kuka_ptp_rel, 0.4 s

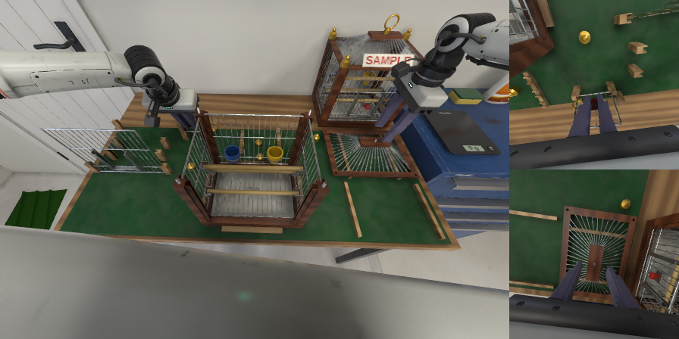R joints 100 36 -118 57 -70 76 -78, 595 -339 935, 0 0 -100, 100 9 0, 54. L joints 94 49 -109 96 -107 62 -121, 572 277 909, 36 3 -93, -10 99 -1, 14. Torso joints 395. Base. Head 7 57. Camera 139 8 1351, 54 7 -84, 12 -99 0

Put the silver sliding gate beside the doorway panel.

R: PTP_REL {A1 0.01, A2 0.04, A3 0.00, A4 0.06, A5 -0.01, A6 -0.01, A7 0.01}
L: PTP_REL {A1 7.31, A2 8.60, A3 2.77, A4 8.86, A5 4.02, A6 8.10, A7 -2.98}
L: GRIP(0.0)
